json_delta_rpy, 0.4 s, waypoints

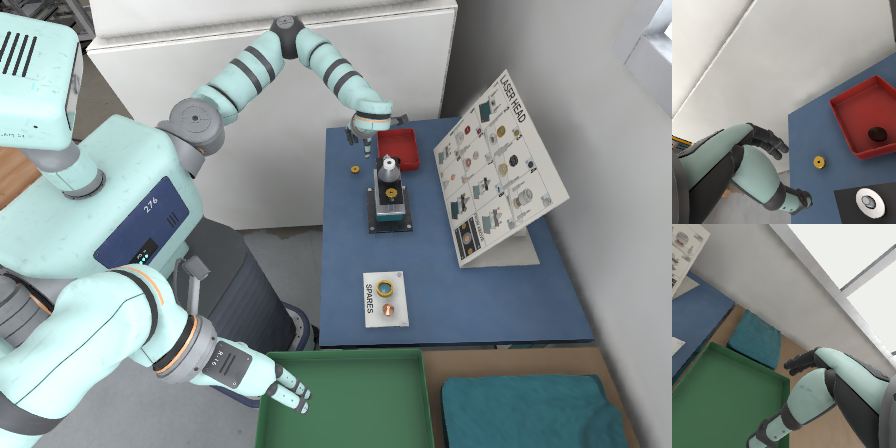R 480 -139 351, 0 0 -100, 100 0 0, 81, tips 13 -10 103, 18 89 104, 3 90 105. L 344 477 153, 0 0 -100, 79 -62 0, 54, tips 13 -6 105, 18 -72 105, 3 -73 105. Base. Camera 636 -160 801, -32 48 -82, 91 41 -11

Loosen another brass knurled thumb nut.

{"right": {"position": {"x": 0.0, "y": -0.1, "z": 0.0}}, "left": {"position": {"x": 49.8, "y": -48.3, "z": 46.9}, "rotation": {"roll": -0.1, "pitch": 0.1, "yaw": -51.2}, "thumb": {"thumb_x": 0.0, "thumb_y": 0.1, "thumb_z": 0.0}, "index": {"index_x": 0.0, "index_y": -0.1, "index_z": 0.0}, "middle": {"middle_x": 0.0, "middle_y": 0.5, "middle_z": -0.1}}, "base": {"forward": -0.1, "left": 0.0, "turn_left": 0.0}}
